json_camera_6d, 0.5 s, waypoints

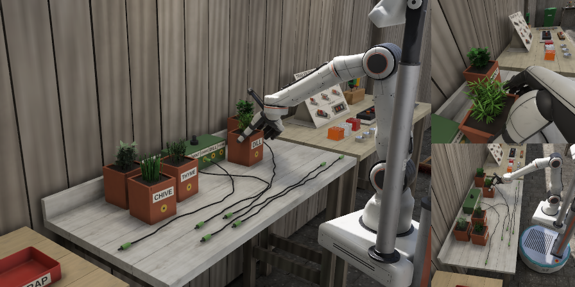R 147 -37 1960, -53 59 61, 59 -26 77, 136, tips 22 -13 176, 30 146 178, 6 146 178, -18 147 173, -40 143 148. Base. Camera 1573, 0 -95 -33
{"arm": {"position": [0.147, -0.037, 1.960], "rotation": [-0.612, -0.762, 0.211, 0.587, -0.259, 0.767], "gripper": 0.136, "thumb": [0.022, -0.013, 0.176], "index": [0.030, 0.146, 0.178], "middle": [0.006, 0.146, 0.178], "ring": [-0.018, 0.147, 0.173], "little": [-0.040, 0.143, 0.148]}, "base": [0.000, 0.000, 0.000]}

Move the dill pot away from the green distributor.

{"arm": {"position": [0.127, -0.034, 1.976], "rotation": [-0.609, -0.766, 0.205, 0.586, -0.261, 0.767], "gripper": 0.136, "thumb": [0.021, -0.012, 0.176], "index": [0.030, 0.146, 0.178], "middle": [0.006, 0.146, 0.178], "ring": [-0.018, 0.146, 0.173], "little": [-0.040, 0.146, 0.147]}, "base": [0.000, 0.000, 0.000]}
